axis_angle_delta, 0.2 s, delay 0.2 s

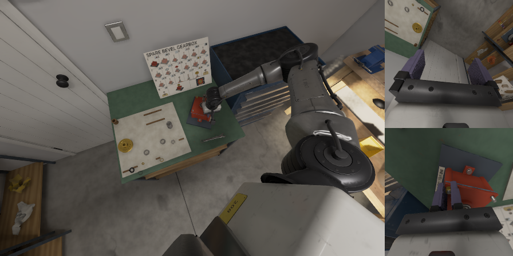R 392 -381 929, 0 0 -100, 56 83 0, 12. L 486 395 1433, 0 0 -100, 0 100 0, 94. Base. Head -45 68. Camera 200 -40 1627, 26 -26 -93, -71 -71 0

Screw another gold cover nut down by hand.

right rotation: 0.00 0.00 -1.00 49.9; gripper: 0.7
left position: 0.0 0.0 0.0
base: 0.0 0.0 0.0
